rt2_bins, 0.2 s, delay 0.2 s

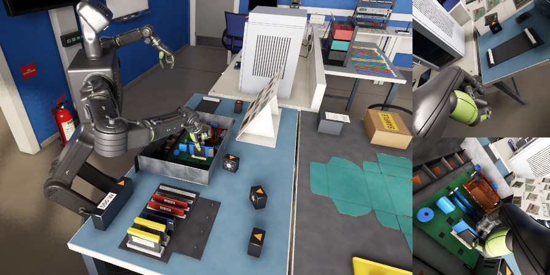R 416 -279 78, 17 -7 -98, 41 91 0, 5, tips 16 37 125, 24 58 126, 7 55 126, -10 43 55, -22 42 51. L 349 400 194, 0 0 -100, -96 26 0, 15, tips 15 -26 124, 15 -68 125, 6 -43 74, -10 -40 66, -21 -39 59. Base. Camera 225 -1188 745, 19 81 -56, 98 -21 3

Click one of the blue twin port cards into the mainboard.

0 127 127 128 128 128 128 255 128 128 128 128 128 128 128 128 128 128 128 128 128 128 128 128 128 128 128 128 128 217 128 128 128 128 128 128 128 128 128 128 128 128 128 128 128 128 128 128
